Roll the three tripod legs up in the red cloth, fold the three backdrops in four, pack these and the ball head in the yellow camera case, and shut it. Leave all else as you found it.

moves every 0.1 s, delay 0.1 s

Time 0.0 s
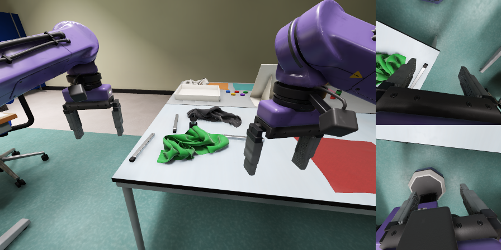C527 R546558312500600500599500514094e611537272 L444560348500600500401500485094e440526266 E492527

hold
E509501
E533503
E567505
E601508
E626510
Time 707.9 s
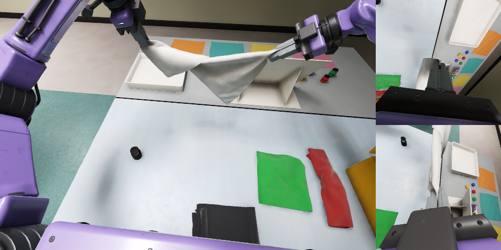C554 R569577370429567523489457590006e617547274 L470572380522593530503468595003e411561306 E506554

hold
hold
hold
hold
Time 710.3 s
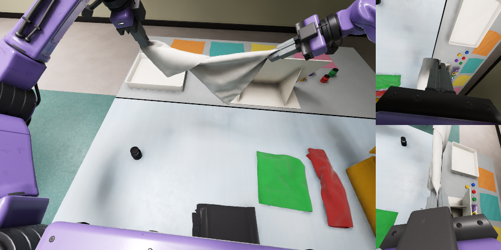C554 R569577370429567523489457590006e617547274 L470572380522593530503468595003e411561306 E506554

hold
hold
hold
hold
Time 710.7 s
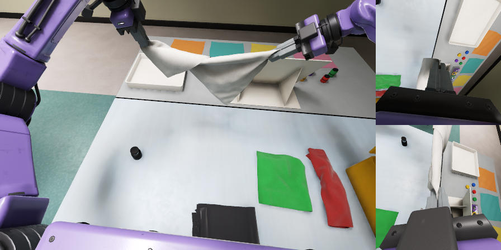C554 R569577370429567523489457590006e617547274 L470572380522593530503468595003e411561306 E506554

hold
hold
hold
hold
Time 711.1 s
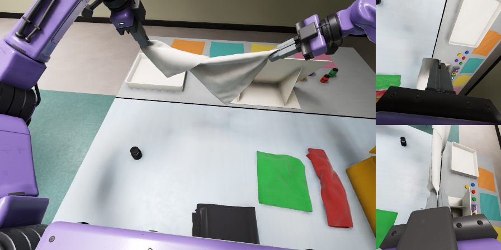C554 R569577370429566524489457590006e617547274 L470572380522593530503468595003e411561306 E506554

hold
hold
hold
hold
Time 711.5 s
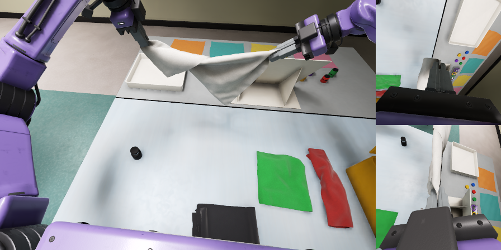C554 R569577370429567523489457590006e617547274 L470572380522593530503468595003e411561306 E506554

hold
hold
hold
hold
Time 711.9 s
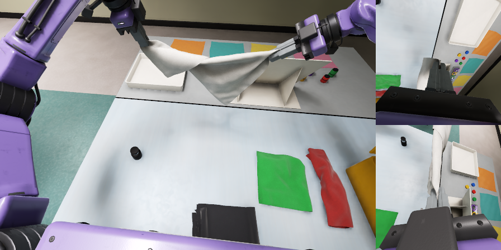C554 R569577370429567523489457590006e617547274 L470572380522593530503468595003e411561306 E506554

hold
hold
hold
hold
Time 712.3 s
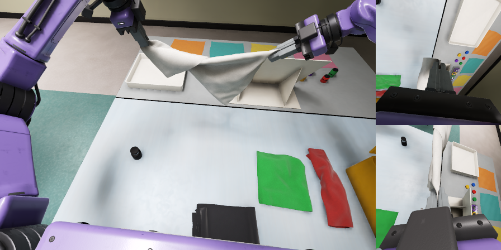C554 R568577370429567523489457590006e617547274 L470572380522593530503468595003e411561306 E506554

hold
hold
hold
hold
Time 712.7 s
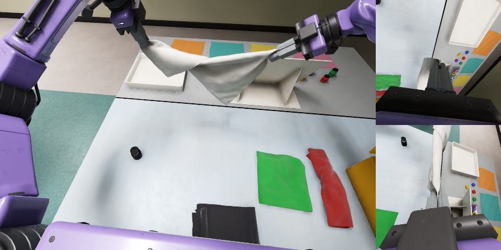C554 R569577370429567523489457590006e617547274 L470572380522593530503468595003e411561306 E506554

hold
hold
hold
hold
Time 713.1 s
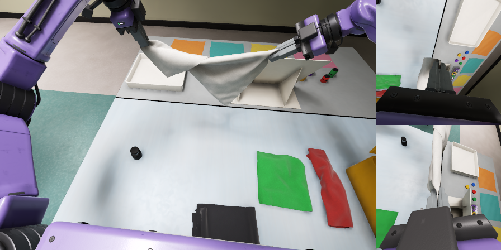C554 R569577370429567523489457590006e617547274 L470572380522593530503468595003e411561306 E506554

hold
hold
hold
hold
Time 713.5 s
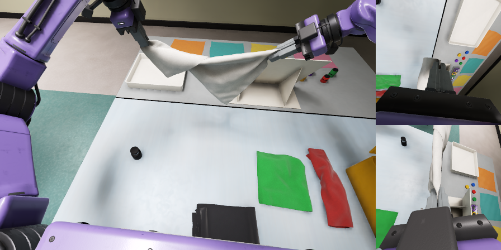C554 R569577370429567523489457590006e617547274 L470572380522593530503468595003e411561306 E506554

hold
hold
hold
hold
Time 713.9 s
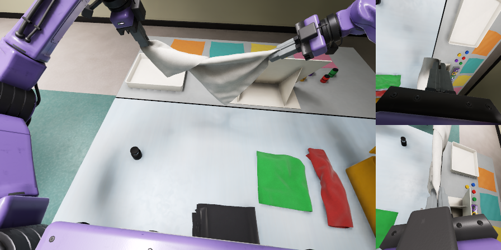C554 R569577370429567523489457590006e617547274 L470572380522593530503468595003e411561306 E506554

hold
hold
hold
hold
